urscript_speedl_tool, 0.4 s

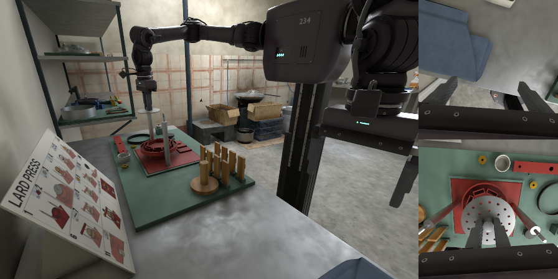R -275 179 861, 0 100 0, -64 0 77, 19. L 238 186 281, 0 100 0, -65 0 76, 110. Base. Camera 451, 0 36 93, 100 0 0

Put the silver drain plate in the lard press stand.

speedl(in_tool([-0.016, -0.005, 0.029, 0.00, 0.00, 0.22]), a=5) # right
rq_move(255) # right
speedl(in_tool([0.000, -0.001, 0.000, 0.00, 0.00, 0.00]), a=5) # left
rq_move(0) # left
set_base([0.000, 0.000, 0.002])
